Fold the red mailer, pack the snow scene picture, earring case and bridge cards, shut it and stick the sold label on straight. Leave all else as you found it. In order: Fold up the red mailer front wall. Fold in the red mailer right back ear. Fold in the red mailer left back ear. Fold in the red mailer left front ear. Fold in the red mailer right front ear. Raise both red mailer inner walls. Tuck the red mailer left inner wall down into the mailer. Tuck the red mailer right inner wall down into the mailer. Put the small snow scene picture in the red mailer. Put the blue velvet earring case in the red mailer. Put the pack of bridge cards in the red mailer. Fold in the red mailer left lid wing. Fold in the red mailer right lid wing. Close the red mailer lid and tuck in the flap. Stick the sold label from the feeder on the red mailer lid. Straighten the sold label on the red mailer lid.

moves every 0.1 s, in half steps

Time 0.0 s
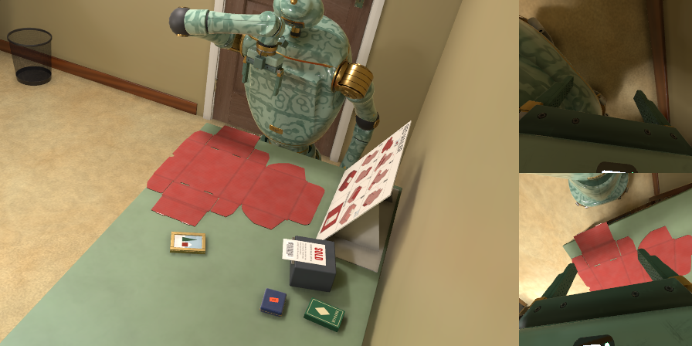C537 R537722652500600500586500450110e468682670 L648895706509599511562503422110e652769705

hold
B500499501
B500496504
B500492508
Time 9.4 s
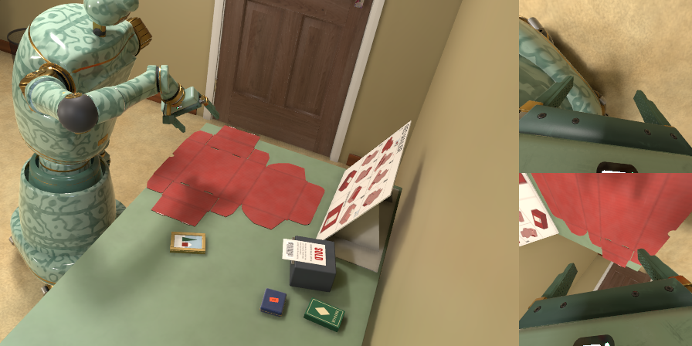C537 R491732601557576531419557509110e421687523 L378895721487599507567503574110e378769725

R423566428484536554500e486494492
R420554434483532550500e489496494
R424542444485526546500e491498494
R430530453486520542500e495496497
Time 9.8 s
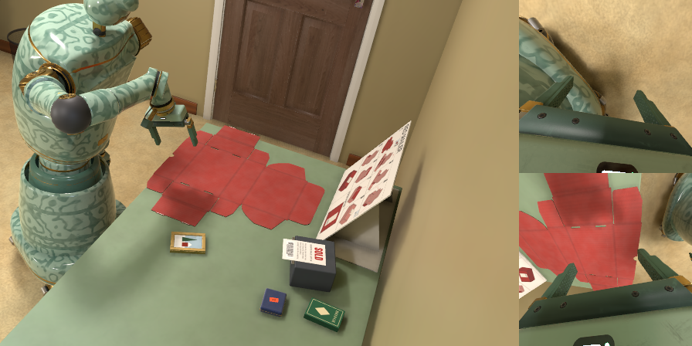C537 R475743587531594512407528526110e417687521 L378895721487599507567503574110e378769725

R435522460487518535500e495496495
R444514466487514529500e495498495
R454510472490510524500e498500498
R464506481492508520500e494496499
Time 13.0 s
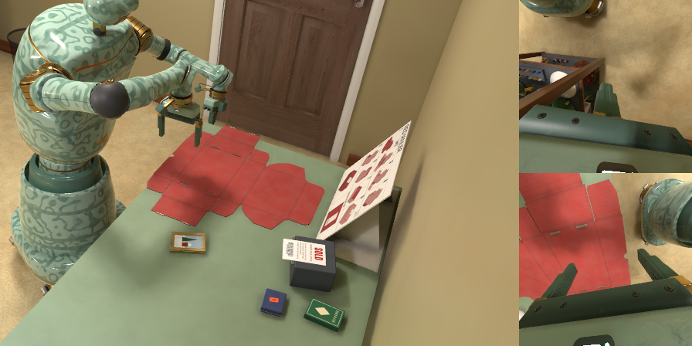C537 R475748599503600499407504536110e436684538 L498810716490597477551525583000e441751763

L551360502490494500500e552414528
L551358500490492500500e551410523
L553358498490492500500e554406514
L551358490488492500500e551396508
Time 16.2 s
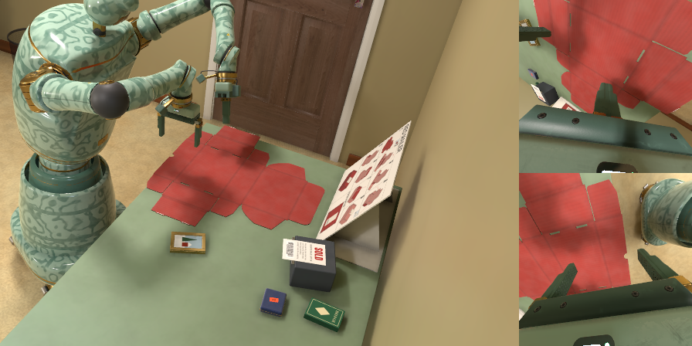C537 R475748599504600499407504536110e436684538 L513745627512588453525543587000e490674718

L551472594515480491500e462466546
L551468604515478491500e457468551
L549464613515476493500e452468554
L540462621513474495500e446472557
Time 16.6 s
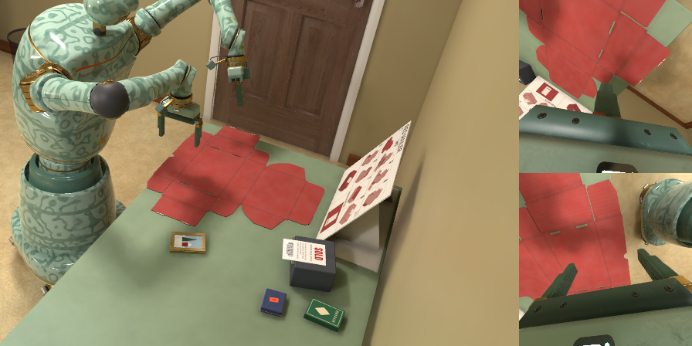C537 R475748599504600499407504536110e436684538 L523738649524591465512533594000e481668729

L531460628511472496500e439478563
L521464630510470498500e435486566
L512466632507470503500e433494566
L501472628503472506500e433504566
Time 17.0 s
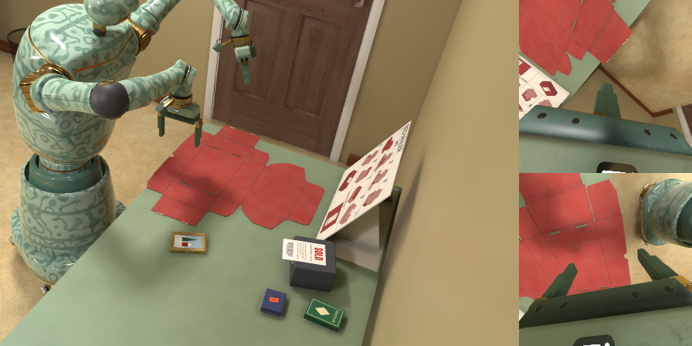C537 R475748599504600499407504536110e436684538 L528731676530592474492529595000e468666744

L491480620499476506500e434514568
L487490609495478505500e437528565
L484500597491482506500e441540564
L483512581487486507500e450552559
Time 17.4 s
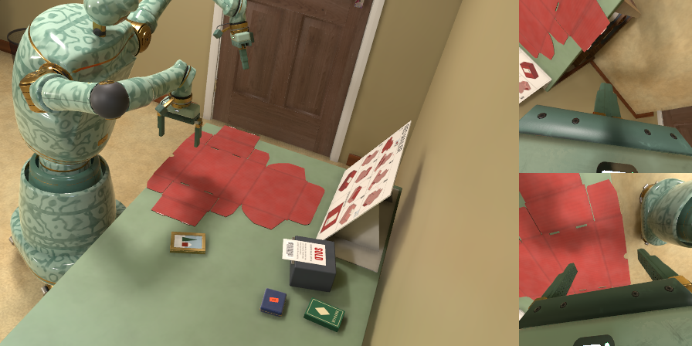C537 R475748599504600499407504536110e436684538 L525729698530591473478534591000e454672758

L484522562485490505500e459558551
L486532543482496503500e468566545
L488536523482500503500e481574538
L486540503482506503500e492576530
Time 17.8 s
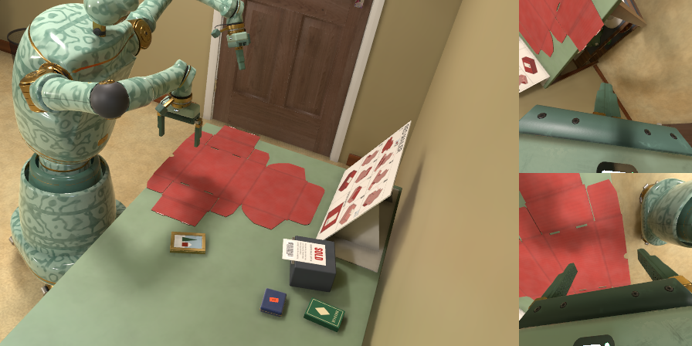C537 R475748599504600499407504536110e436684538 L522736706528588461475546585000e448686768

L487540484482512503500e506576519
L488538468484516503500e514572511
L489534453486518503500e525568503
L489528443488522500500e534560495
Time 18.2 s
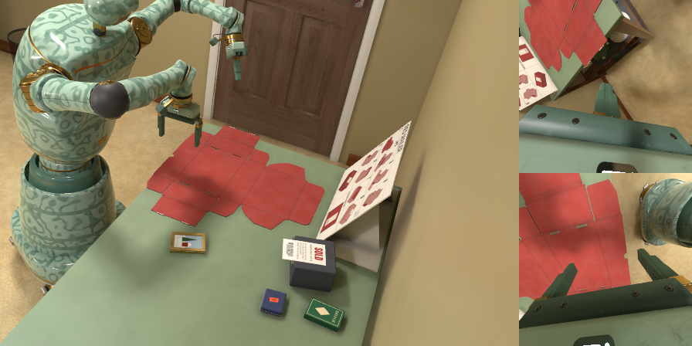C537 R475748599504600499407504536110e436684538 L520743699522583449483554582000e450702771

L488522437490524500500e541550490
L487518433492526500500e542542486
L485514434495526497500e543536481
L485508436499526496500e545528479
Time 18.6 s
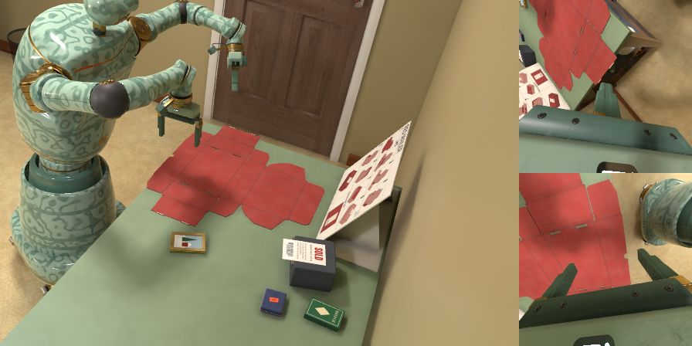C537 R475748599504600499407504536110e436684538 L517748684511580441500559581000e459711768

L484504440501526494500e542516477
L485500446501524494500e537502481
L487502454503522493500e535498479
L488500460503520493500e531496480
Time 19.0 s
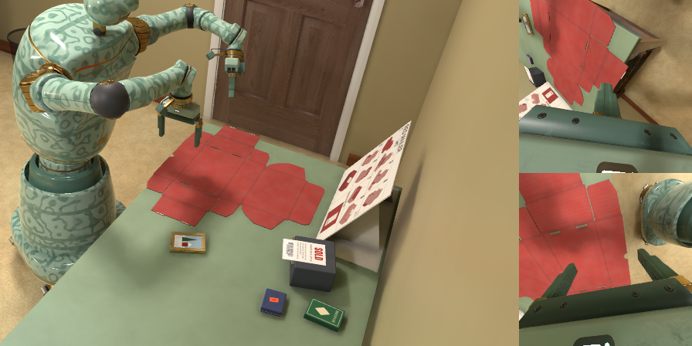C537 R475748599503600499407504536110e436684538 L514749673505581441517558580000e467713763

L487500464505518495500e527494482
L488498472505516495500e523492483
L491498477503512495500e518494486
L493498483503510495500e514494489
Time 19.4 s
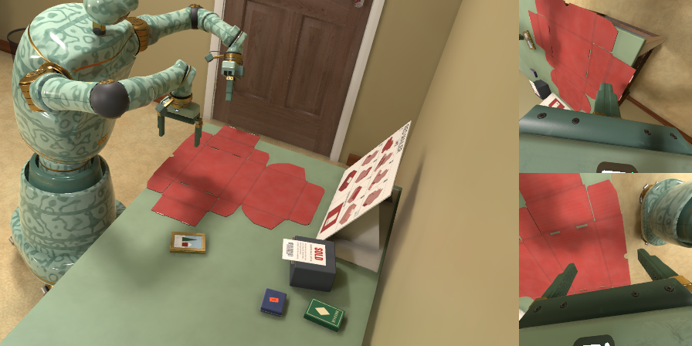C537 R475748599504600499407504536110e436684538 L512749667501582443528554579000e472711759

L494498489504508497500e511492492
L496498493e507496495
L497498496500502500500
hold
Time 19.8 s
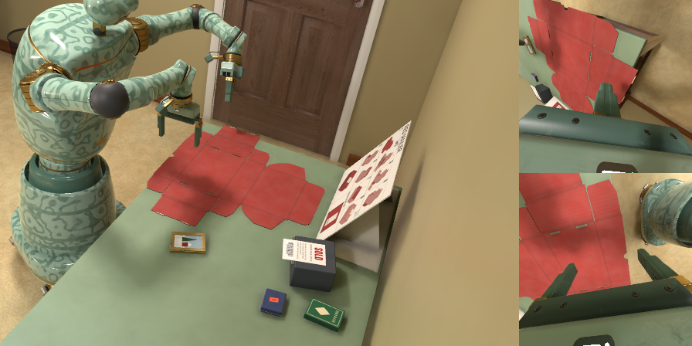C537 R475748599504600499407504536110e436684538 L512748666500583444531553579000e474711758

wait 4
L498498500
hold
hold
L498498492
L496502450
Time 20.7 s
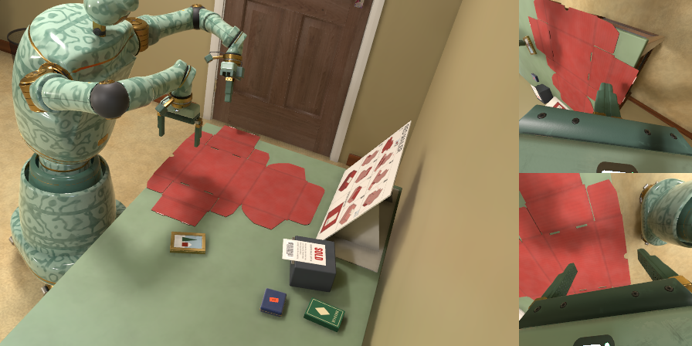C537 R475748599504600499407504536110e436684538 L512748664500583444530553579000e474711758

L495506401
L494510377
L493508373
L492508375
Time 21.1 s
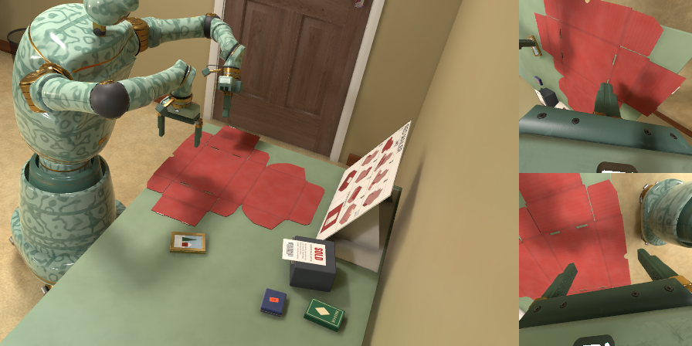C537 R475748599504600498407504536110e436684538 L511750639500583445531553579000e489711742

R498504500500500498500 L491506373e558492391
R496528499499500496500 L493508373
R491552498496500493500 L494508377
R489566498496500491500 L494514387
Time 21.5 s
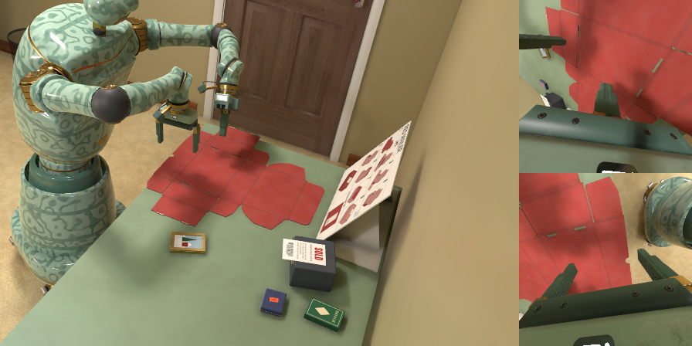C537 R474755598507600497407508536110e437687537 L509753613500583445531553579000e499710718

R489568498496502489500 L498520405
R490566500498502488500 L504532436
R490560500498500490500 L509546464
R492538502 L515576483
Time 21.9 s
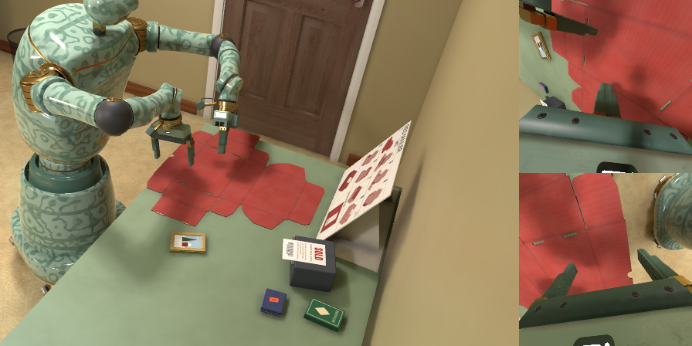C537 R473769598514599494408515536110e439694536 L510761601500583444531553579000e502714704

L517596493
L510578498
L502544502
L500522500
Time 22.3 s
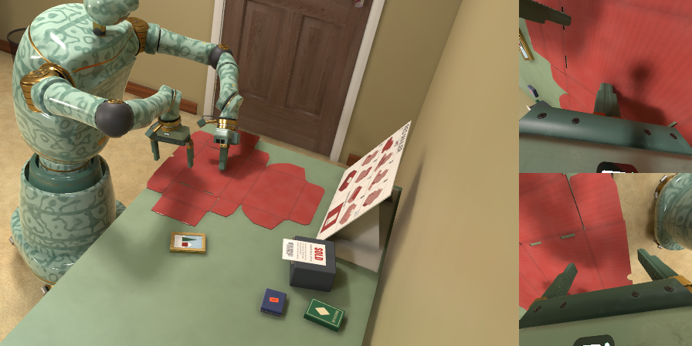C537 R473769598514599495408515536110e439696536 L512775600500583444531553579000e501723702

L500518502
R500500500
hold
hold
hold
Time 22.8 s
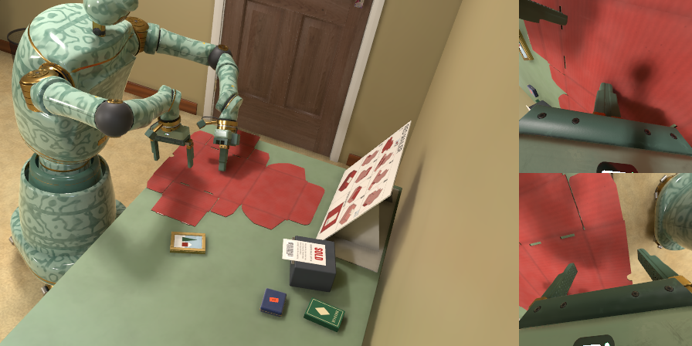C537 R472769598514599495408515536110e439696536 L512775600500583444531554579000e501724702

R502518498498498498500 L500520502502498500500
R506536497 L502528502
R506538497 L500528502
R507528496 L496528503
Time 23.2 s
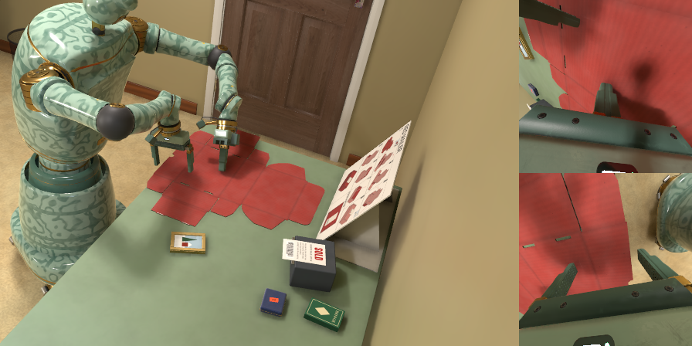C537 R473775598515599494408516536110e440699536 L512776600501582443530554578000e500725703

R509516496
R513506493
R515500493
R513500495
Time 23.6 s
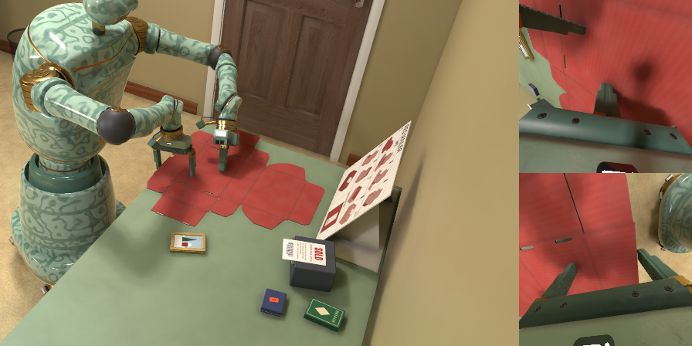C537 R475777597515599494408516536110e440701536 L512776600501582442530554578000e501725703

R509500496
hold
hold
R506498497
R507498496
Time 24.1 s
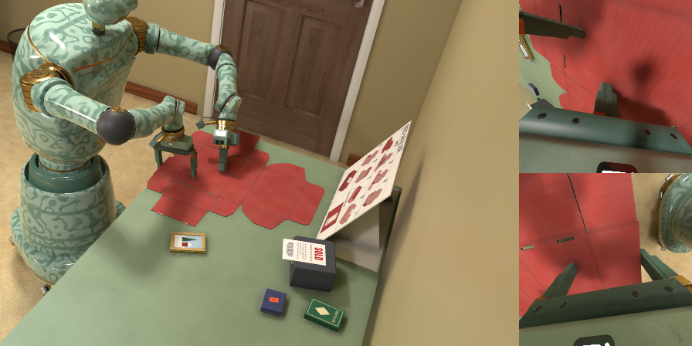C537 R476777596515599494408516536110e440702536 L512776600502582442530555578000e501725703

hold
hold
R509496496
R511490496
R513482495
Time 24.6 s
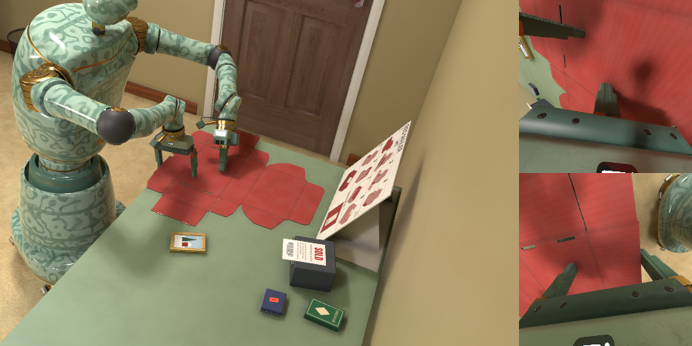C537 R476777596514599494408515536110e440701536 L512776600502582442530554578000e501725703

R515474493
R517468493500500500500
R521464492500500502500
R527460491501500504500
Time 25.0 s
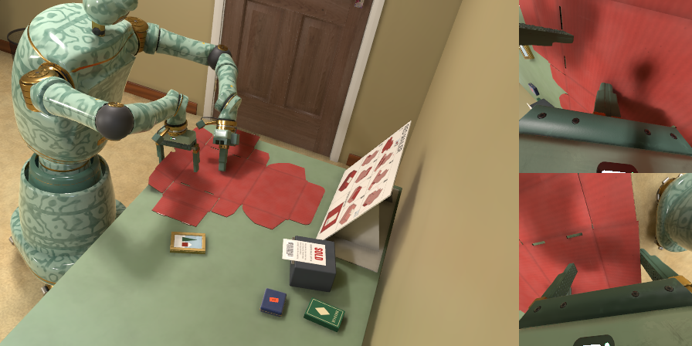C537 R478770596512599495407513535110e439698536 L512776600502582442530554578000e501725703

R532458488503502504500
R542462484503502506500
R549470482501502506500
R559478478
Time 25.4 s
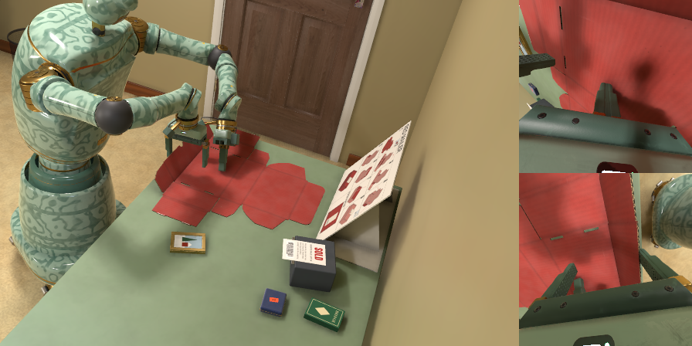C537 R484762593506600497407507535110e440694537 L512776600502582442530554578000e501725703

R564486475499500494500
R564496473496500489500
R559502476495500487500
R549510480495500487500
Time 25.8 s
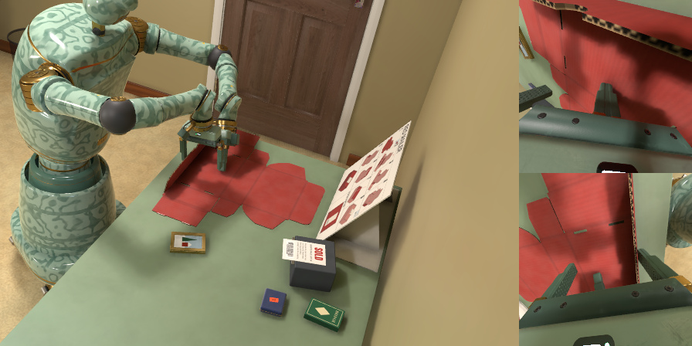C537 R496760589511599496407512535110e442696539 L512776600502582442530554578000e501725703

R540514484495500487500
R528512488
R518510490
hold
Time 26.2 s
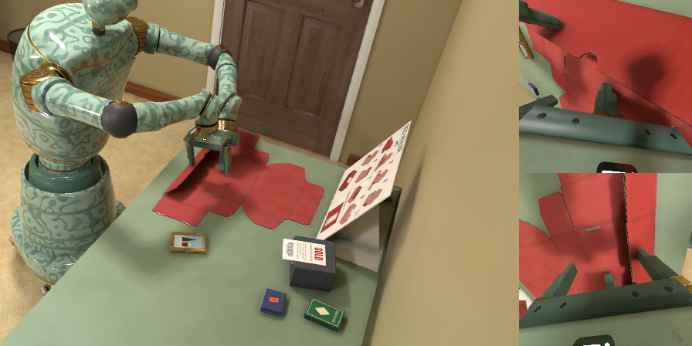C537 R502762587516599494408517535110e442698540 L512776600502582442530554578000e501725703

hold
hold
R487492505
R468482512498500498474
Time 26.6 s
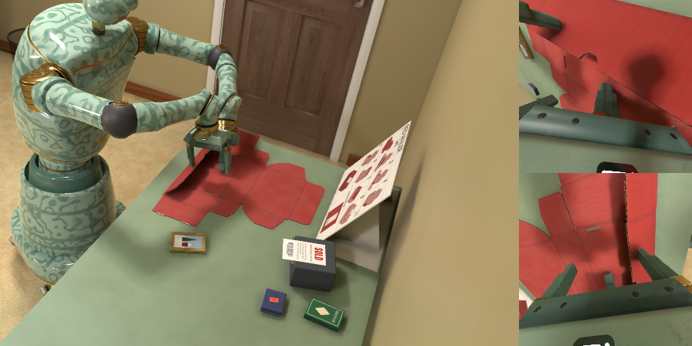C537 R501762587516599494408517535110e442698539 L512776600502582442530555578000e501725703

R440484524
R420496530500500498464
R407514535
R413518533 L497522505
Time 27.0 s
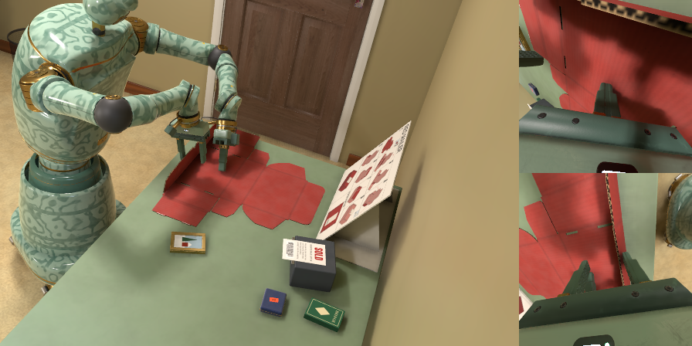C537 R488760592518598493408519535060e438693536 L512776600502582442530554578000e501725703

R445484521500504502500 L501494504506500501500
R482442503503508504500 L510460508508500500514
R503442493503512504500 L528440527516502501500
R509468486503518504500 L545440550527504501521
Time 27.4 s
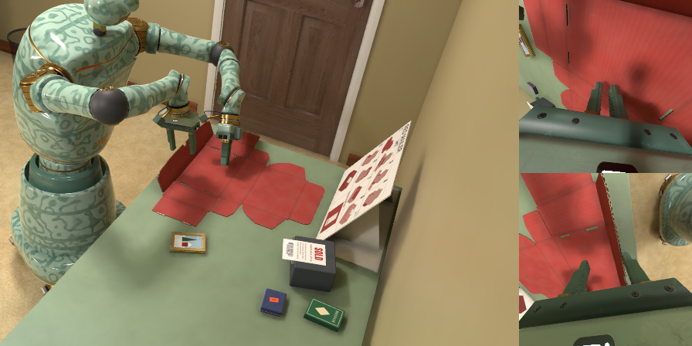C537 R479754595516598493410518539060e436686536 L515769602501585448530550581014e501719703

R521490473505534503500 L563454571539506501500
R535496459509550502500 L576460587547506501519
R538500454509556502500 L577464593549506503500
R539504452509558504500 L575468589547506501505
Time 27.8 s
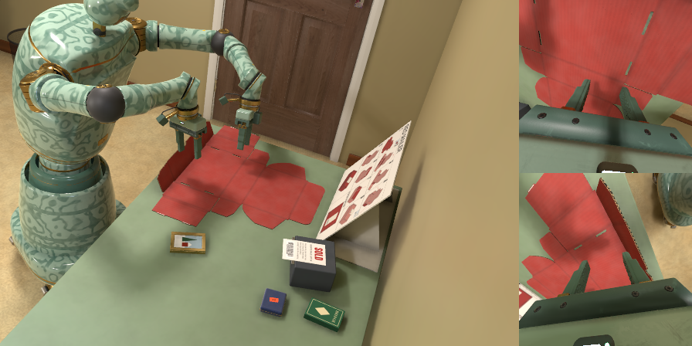C537 R485752588513599494423514562060e434685535 L527761617499596471533528590054e502707699

R539506452509558504500 L558486568535504501500
R539506452509560502500 L543508544520502500500
R540506453509558502500 L541548535512500500500
R540506453509558502500 L545574532
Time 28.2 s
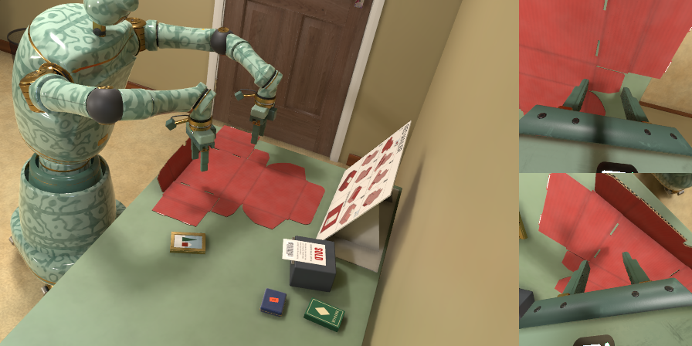C537 R494753577507600497461506592060e435686535 L540762630498600492535508593059e502706695

R542506453509558502500 L531558522
R542504453509558502500 L512522508
R540502453509558502500
R538508454509558502500
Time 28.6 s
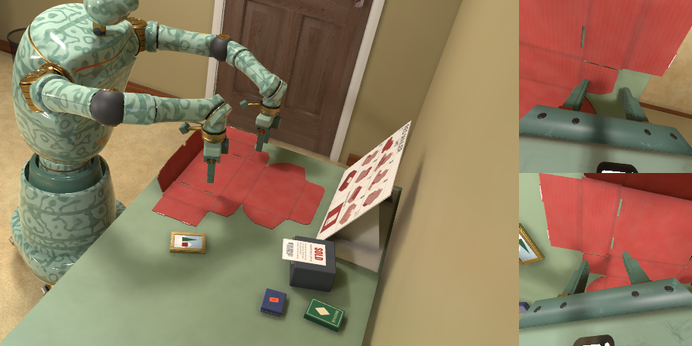C537 R504754567504600502503498600060e437688536 L544769633498600493535507593059e502710694

R538518454507552503500e515512513
R535530452506542501500
R530558447504526499500
R522580447502514500500
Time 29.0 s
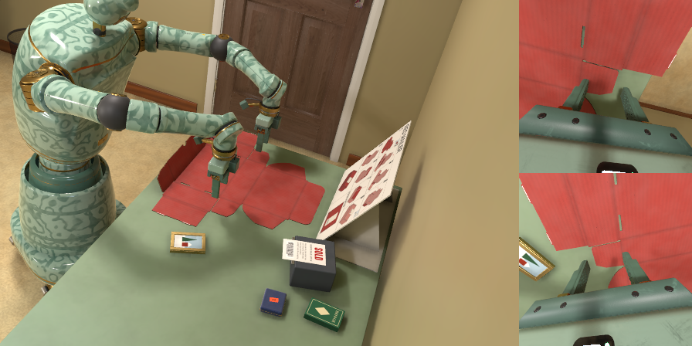C537 R511761557503600506534493594060e440694538 L544769633498600493535507593059e502710694

R512560465
R504522487
R498500500498498498500
hold
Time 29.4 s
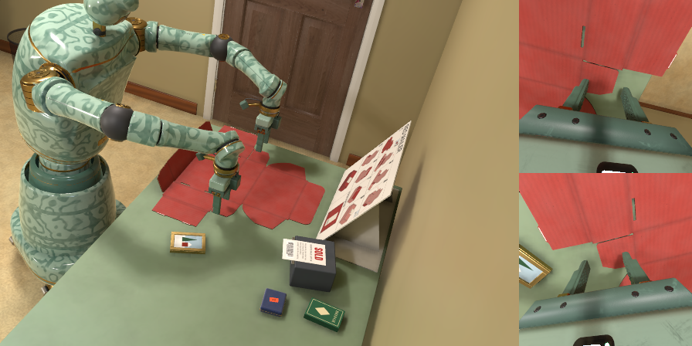C537 R513769552503600506536493593060e441699538 L544769633498600493535507593059e502710694

R498504500 L498502500
R498518500 L498516500
R498532502500498500500 L498528500502502502500
R498534502 L500532498e498510490
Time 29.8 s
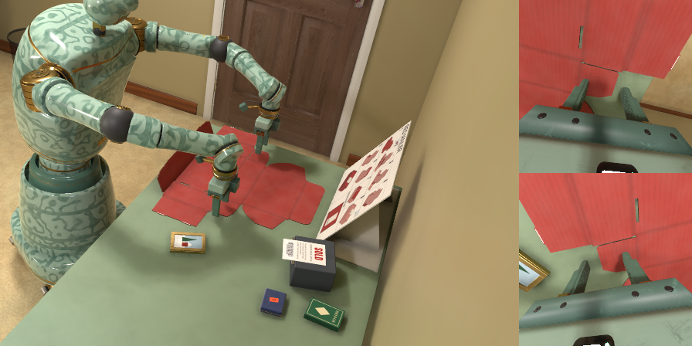C537 R513772553503600506535494593060e442701538 L544773633497600494536507593059e502712694

R498528500 L500526500500500500500
R498518500 L498518502
R498518500 L498514500
R498520500502500502500 L502510498
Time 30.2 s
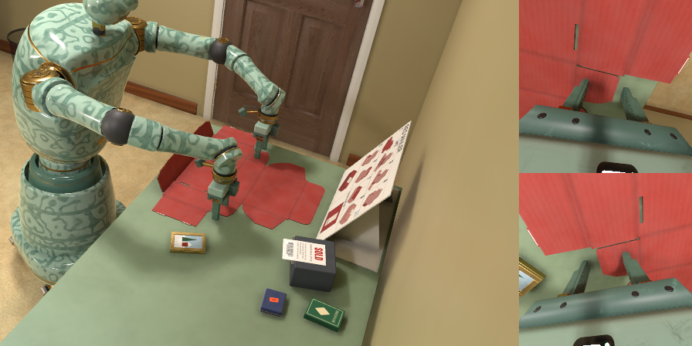C537 R513775553503600505535494594060e442703538 L544777633497600494536506593059e502713693

hold
hold
R502510512 L498504488
R506502521 L494500479
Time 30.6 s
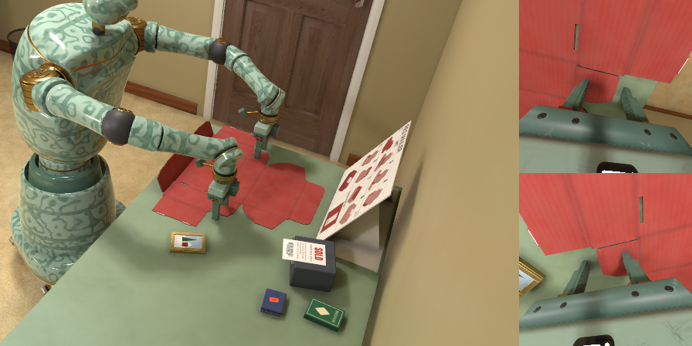C537 R513775553502600505535495594059e443703539 L544777633498600495535505593060e502713692

R509500527 L491500473
R507500525 L492500479
R505500515
R502500508 L496500493
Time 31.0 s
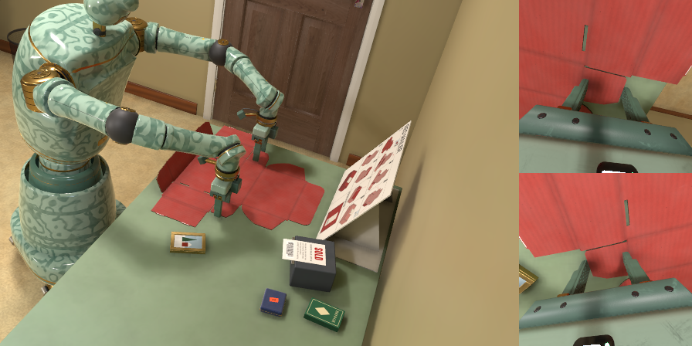C537 R514775556502600505535494594061e444703541 L543777629498600495535505593060e501713690

hold
hold
R502486508496500501500 L496486493502500500500
R500474508490500502500 L494474491507502496500
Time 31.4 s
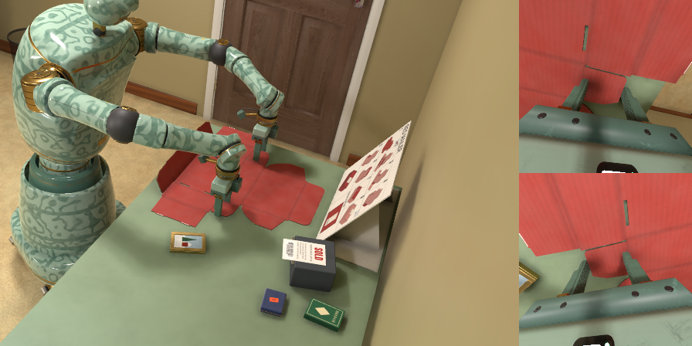C537 R515774556501600502535497594061e444703541 L543775629498600498535503593060e501713689

R500468512487500505500 L494468489513502495500
R503472516487500505500 L491472487515500495500
R505476515485500505500 L493476485515500493500
R505478517487500505500 L493478485513500493500
